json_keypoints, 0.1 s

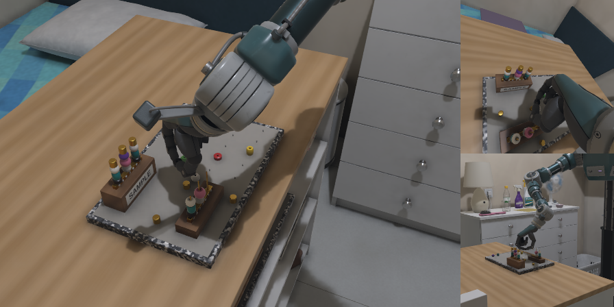R 579 -18 75, 9 12 -99, 81 -59 0, 3, tips 18 33 106, 19 58 108, 7 43 69, -10 41 62, -21 40 56. Base. Camera 276 401 571, 33 -66 -68, -90 -45 -1
{"arm": {"points": [568.5, -32.5, 193.7, 570.3, -11.1, 75.1, 588.6, -24.5, 75.2], "thumb": [18.2, 32.9, 106.5], "index": [18.8, 57.9, 107.8], "middle": [6.7, 43.2, 69.3], "ring": [-9.5, 40.6, 61.9], "little": [-21.4, 39.9, 56.1]}, "base": [0.0, 0.0, 0.000]}

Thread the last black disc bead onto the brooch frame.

{"arm": {"points": [545.6, -39.9, 207.5, 544.6, -19.0, 88.9, 562.8, -27.7, 89.0], "thumb": [18.2, 34.2, 105.6], "index": [18.7, 55.6, 106.5], "middle": [6.7, 43.2, 70.1], "ring": [-9.6, 40.6, 62.5], "little": [-21.1, 39.5, 56.6]}, "base": [-0.1, -0.1, 0.000]}
